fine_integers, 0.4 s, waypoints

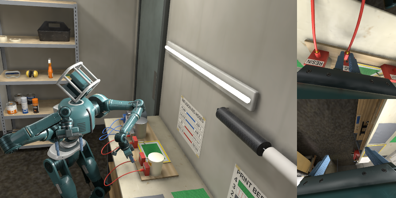R 306 -344 327, 39 -27 -88, 56 83 -1, 110. L 442 86 63, 29 31 -90, -72 69 1, 15. Base. Camera 1167 -1177 1137, -42 82 -39, 88 48 7
30614,-34389,32661,7779,25472,-2036,11000,44220,8635,6313,-10705,25099,2485,1549,0,0,0

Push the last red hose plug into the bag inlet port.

30606,-34418,32637,7773,25489,-2058,11000,44426,8866,5273,-10584,25134,2472,0,-7,22,-9
